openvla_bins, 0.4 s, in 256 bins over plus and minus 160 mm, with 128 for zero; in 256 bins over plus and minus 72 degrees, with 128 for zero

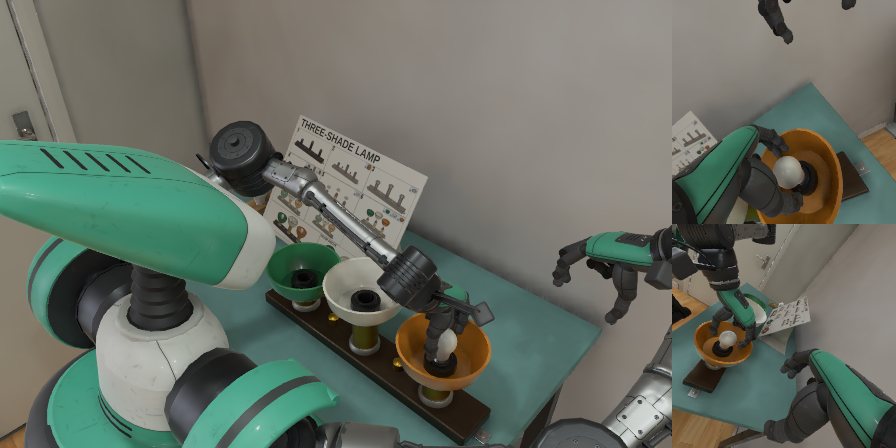R 366 105 802, -7 75 66, -56 -58 59, 70, tips 15 5 124, 23 90 125, 6 89 125, -10 40 66, -21 39 60. L 174 184 887, 2 82 57, -62 46 -64, 60, tips 15 -9 125, 24 -84 125, 7 -84 125, -10 -40 66, -21 -39 59. Base. Camera 823, -1 -82 -57

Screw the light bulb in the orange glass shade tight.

128 128 128 128 128 128 185 128 128 128 128 128 128 128 128 128 128 128 128 128 128 128 127 128 128 127 107 113 159 128 128 128 128 128 128 128 128 128 128 128 128 128 128 128 128 128 128
